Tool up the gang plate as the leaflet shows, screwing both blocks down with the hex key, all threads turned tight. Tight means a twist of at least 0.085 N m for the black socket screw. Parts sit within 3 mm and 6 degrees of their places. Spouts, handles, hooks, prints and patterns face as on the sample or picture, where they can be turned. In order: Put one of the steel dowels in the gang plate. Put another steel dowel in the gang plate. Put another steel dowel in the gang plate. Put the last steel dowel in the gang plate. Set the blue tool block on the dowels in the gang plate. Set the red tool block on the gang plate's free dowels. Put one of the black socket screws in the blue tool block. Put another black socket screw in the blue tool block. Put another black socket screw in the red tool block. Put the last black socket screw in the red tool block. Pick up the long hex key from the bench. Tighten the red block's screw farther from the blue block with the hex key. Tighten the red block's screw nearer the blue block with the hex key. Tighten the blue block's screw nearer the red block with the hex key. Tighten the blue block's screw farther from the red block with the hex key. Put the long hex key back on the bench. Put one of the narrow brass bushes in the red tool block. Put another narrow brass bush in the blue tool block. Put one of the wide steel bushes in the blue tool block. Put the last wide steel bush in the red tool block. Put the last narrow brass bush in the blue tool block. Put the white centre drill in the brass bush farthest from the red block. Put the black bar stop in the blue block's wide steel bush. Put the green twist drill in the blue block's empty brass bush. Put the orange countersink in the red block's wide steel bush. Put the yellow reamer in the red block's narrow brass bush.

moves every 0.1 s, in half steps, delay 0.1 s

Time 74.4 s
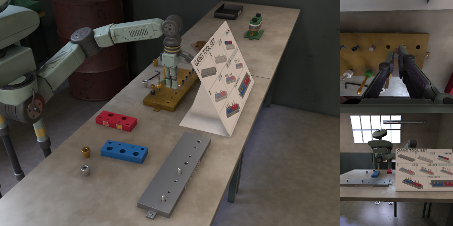C534 R499670554500600500459501409008e413631571

R460500402
R458504401
R458506399
R462506401
R467506400
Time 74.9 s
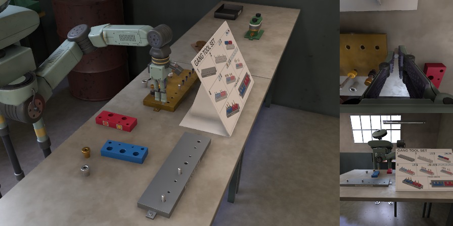C534 R488671528500600501459501409008e411628571

R475504395
R486504394
R498502395
R510500393
R522498400
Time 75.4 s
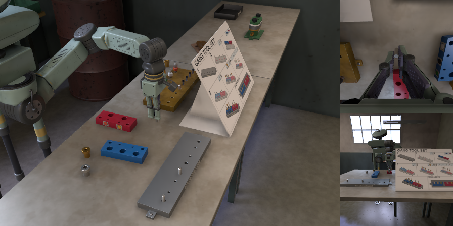C534 R484672500500600501459501409008e419624564

R533496399
R544496403
R552494406
R556496412
R559498411
